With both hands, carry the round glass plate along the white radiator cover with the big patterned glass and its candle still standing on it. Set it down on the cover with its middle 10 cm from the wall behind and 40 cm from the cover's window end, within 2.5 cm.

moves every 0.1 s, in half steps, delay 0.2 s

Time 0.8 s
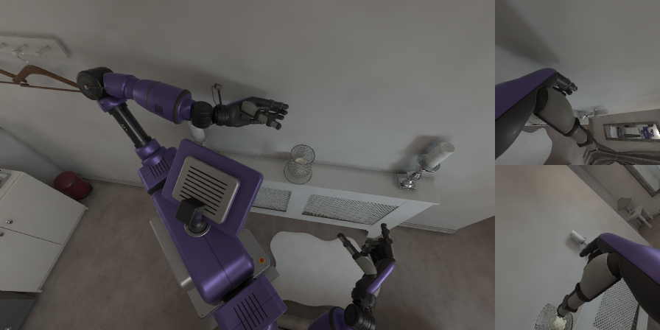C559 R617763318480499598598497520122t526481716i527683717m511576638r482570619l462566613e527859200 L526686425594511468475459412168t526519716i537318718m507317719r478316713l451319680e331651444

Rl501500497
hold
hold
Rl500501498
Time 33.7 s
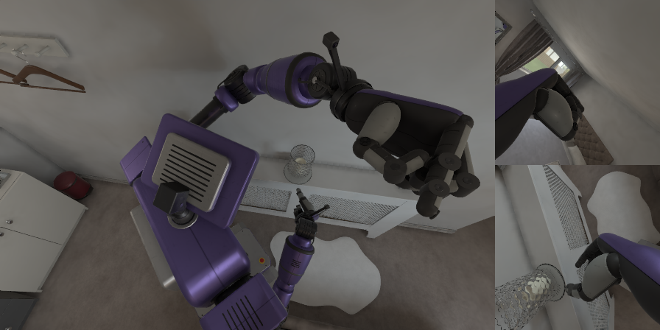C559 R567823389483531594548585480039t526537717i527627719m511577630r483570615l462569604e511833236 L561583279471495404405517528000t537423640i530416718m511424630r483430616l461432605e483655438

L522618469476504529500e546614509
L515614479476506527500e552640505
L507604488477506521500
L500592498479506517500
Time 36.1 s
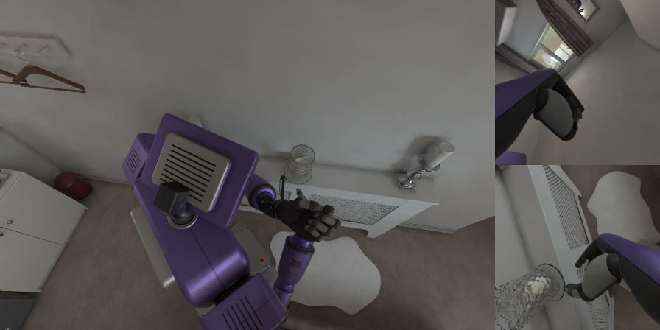C559 R567823389483531594548586480039t526537717i527627719m511577630r483570615l462569604e511833237 L554681320509403479410483539000t537423640i530416718m511424630r483430616l461432605e453806428

L492532600490466503500
L493536602494462504500e441530506
L492540600496462506500e443524508
L488550595498462506500e437526506
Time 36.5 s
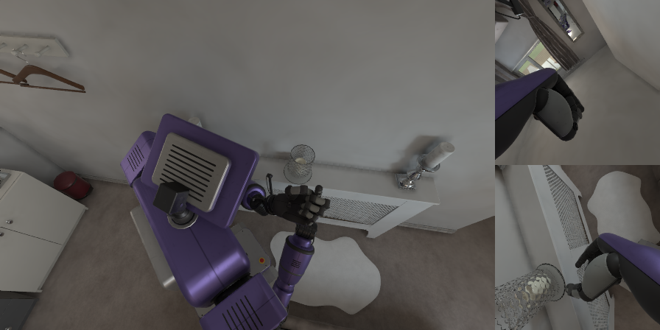C559 R567823389483531594548586480039t526537717i527627719m511577630r483570615l462569604e511833237 L552689342518402489404480519000t537423640i530416718m511424630r483430616l461432605e438814430

L482556589501462508500e433526506
L479568579503462510500e430526503
L475576571503464512500e430524500
L501498508498498500500
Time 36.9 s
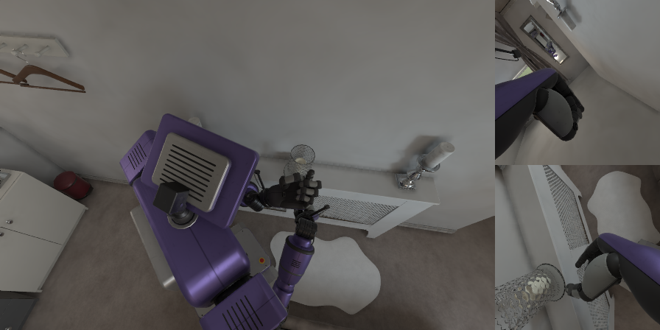C559 R567823389483531594548586480039t526537717i527627719m511577630r483570615l462569604e511833237 L550701362527404492404473493000t537423640i530416718m511424630r483430616l461432605e425818434

hold
L517506513498500502500
hold
hold
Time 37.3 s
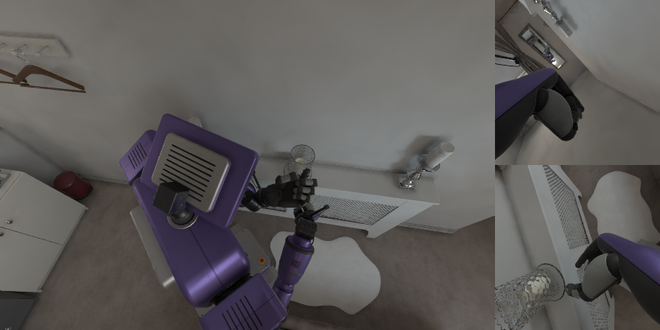C559 R567823389483531594548585480039t526537717i527627719m511577630r483570615l462569604e511833237 L549700361527404493404473493000t537423640i530416718m511424630r483430616l461432605e425819432

L496500502
R498500500e509492509 Le498492506
Re506484506 Le494486506
Re504480504 L496498498500500500500e494480506
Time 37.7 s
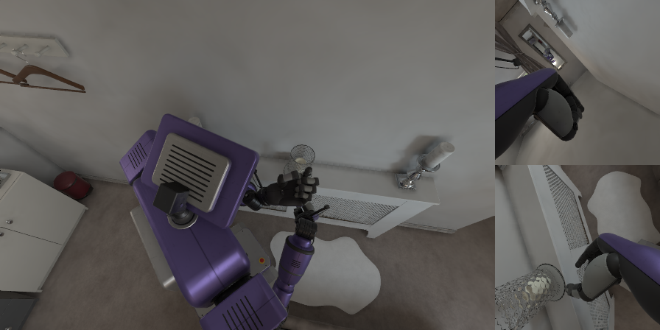C559 R567823389483531594548586480039t526537717i527627719m511577630r483570615l462569604e511833236 L550701363528404493404473493000t537423640i530416718m511424630r483430616l461432605e424818433

R498498496 L498496496e496480506
L498498496e500488506
hold
hold
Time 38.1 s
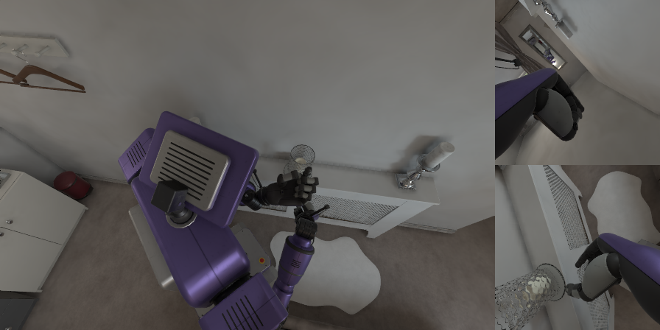C559 R567822389483531594548585481039t526537717i527627719m511577630r483570615l462569604e510830235 L550700363528404493404473493000t537423640i530416718m511424630r483430616l461432605e422816433

hold
hold
Le499504492
Le486518471
Le477526454
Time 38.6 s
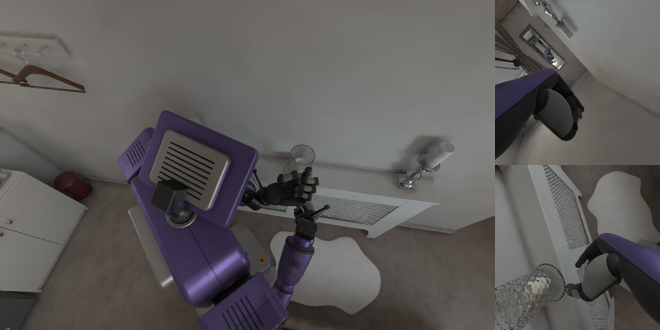C559 R567823389483531594548585480039t526537717i527627719m511577630r483570615l462569604e510830235 L550701363528404493404473493000t537423640i530416718m511424630r483430616l461432605e422817431

Le475526448
Le477524446
Le477522446
Le480522445
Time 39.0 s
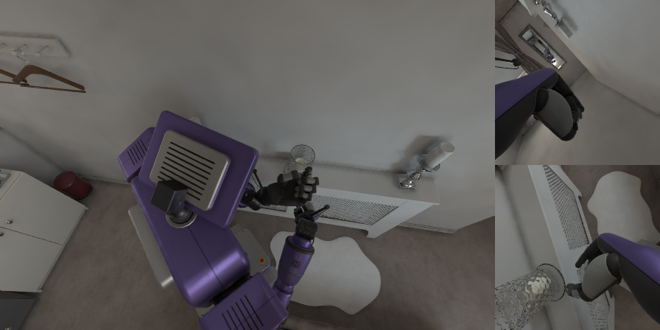C559 R567822389483531594548585480039t526537717i527627719m511577630r483570615l462569604e510830235 L550700363528404493404473493000t537423640i530416718m511424630r483430616l461432605e416823420

Le482520441
Le484518441
Le486514441
Le493508459
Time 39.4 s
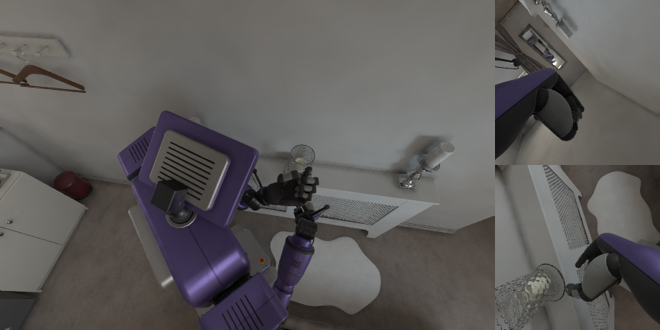C559 R567823389483531594548585480039t526537717i527627719m511577630r483570615l462569604e510830235 L550700363528404493404473493000t537423640i530416718m511424630r483430616l461432605e410828407

hold
hold
L498500500500498500500
L493510510498492502500
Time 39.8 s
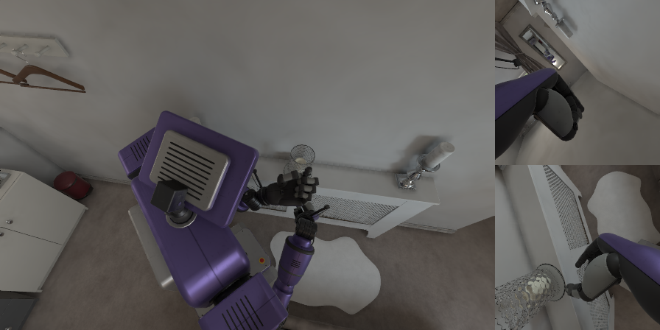C559 R567822389483531594548585480039t526537717i527627719m511577630r483570615l462569604e510830235 L550701363528404493404473493000t537423640i530416718m511424630r483430616l461432605e408829401

L487522521498484504500
R496498500 L482538533501478508500
L479548541503478510500
L477560545505476512500
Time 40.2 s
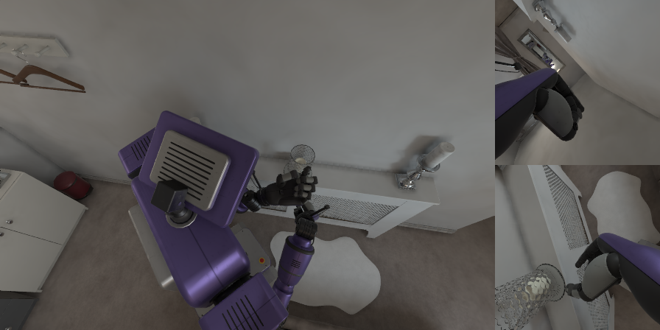C559 R567823389483531594548586480039t526537717i527627719m511577630r483570615l462569604e510830235 L549704367531405496406470485000t537423640i530416718m511424630r483430616l461432605e402831397

L475568542507476514500e454500531
L471576540509476519500e456494555
L471582542509476521500e451496539
L471588538509476521500e443498514
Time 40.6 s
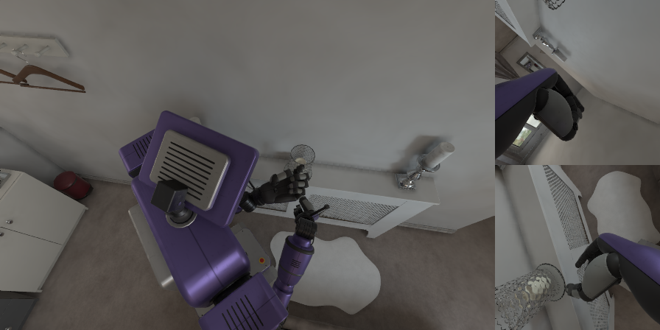C559 R567822389483531594548586480039t526537717i527627719m511577630r483570615l462569604e510830235 L545718376542409496414461468000t537423640i530416718m511424630r483430616l461432605e389831403

L470590532509478523500
L470592530506480526500
L470596528502484528500
L468596524500486528500
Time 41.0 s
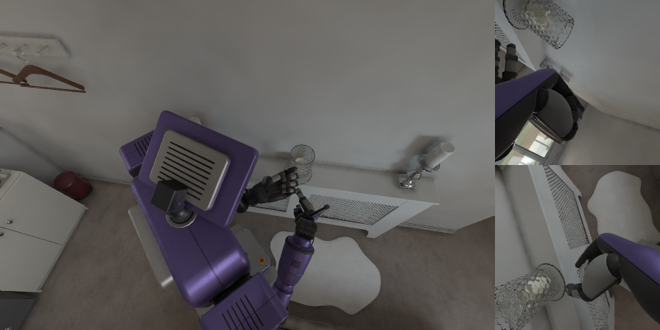C559 R567822389483531594548586480039t526537717i527627719m511577630r483570615l462569604e510830235 L540738385559419497429450451000t537423640i530416718m511424630r483430616l461432605e372830405

L469596522500488528500
R498498500e527494512 L471596518498492530500
R500496504496500500500e543492511 L473598516496494532500
R499494508494500500500e555488520 L473598512494496532500
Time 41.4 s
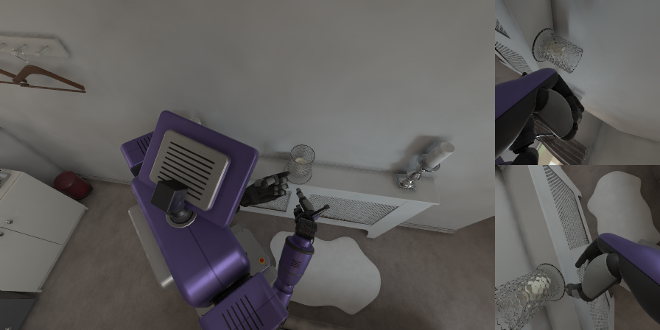C559 R567822389483531594548586480039t526537717i527627719m511577630r483570615l462569604e511830234 L535760391576435501446437444000t537423640i530416718m511424630r483430616l461432605e357827406

R501492512492500497500e560484528 L476596506490498531500
R499492518488498497500e566482538 L478594501488500531500
R501492522486498497500e569478549 L480592495486500533500
R500494524486498499500e571476555 L483592489484500533500
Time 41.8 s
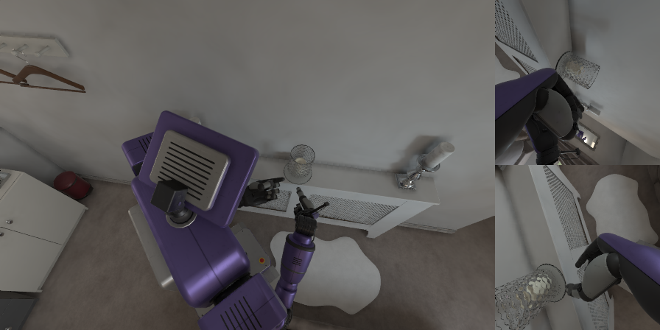C559 R567822392484536592549584476039t526537717i527627719m511577630r483570615l462569604e521828238 L530783393589454504463423448000t537423640i530416718m511424630r483430616l461432605e347824408

R500498526484498499500e569474557 L487590483484498533500
R500500526484498497500e566472558 L495592484484496533500e549512517
R502502526484498497500e561470556 L503594490486496533500e570512535
R502508526484498499500e557470552 L514596503488494529500e574514529
